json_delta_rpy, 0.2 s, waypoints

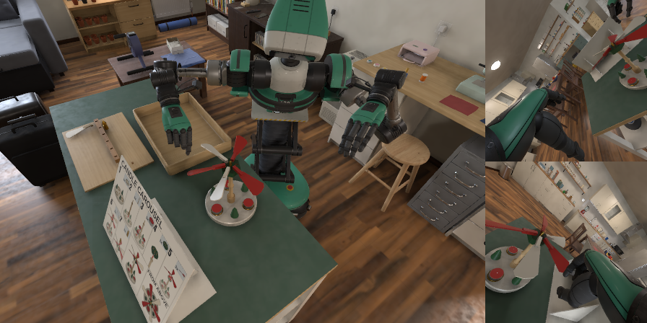R 536 -350 248, 27 3 -96, 83 51 25, 11, tips 15 28 124, 15 66 125, 6 43 74, -10 40 66, -21 39 60. L 556 148 310, 42 -6 -90, -65 67 -35, 96, tips 15 12 123, 21 -106 124, 4 -106 125, -13 -107 122, -28 -104 102. Base. Camera 1109 -154 834, -67 -2 -74, -5 100 2

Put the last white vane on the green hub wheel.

{"right": {"position": {"x": -19.3, "y": -39.4, "z": -12.1}, "rotation": {"roll": -1.3, "pitch": -3.9, "yaw": -12.5}, "thumb": {"thumb_x": 0.5, "thumb_y": 0.1, "thumb_z": -0.5}, "index": {"index_x": -0.1, "index_y": 0.1, "index_z": 0.0}, "middle": {"middle_x": 0.3, "middle_y": 0.4, "middle_z": -0.6}, "ring": {"ring_x": -0.1, "ring_y": 0.2, "ring_z": 0.0}, "little": {"little_x": -0.4, "little_y": 0.1, "little_z": -0.8}}, "left": {"position": {"x": 0.0, "y": 0.1, "z": 0.1}, "rotation": {"roll": 0.1, "pitch": 0.0, "yaw": 0.0}, "index": {"index_x": 0.0, "index_y": 0.1, "index_z": 0.0}, "middle": {"middle_x": 0.0, "middle_y": 0.1, "middle_z": 0.0}}, "base": {"forward": -0.1, "left": 0.0, "turn_left": 0.0}}
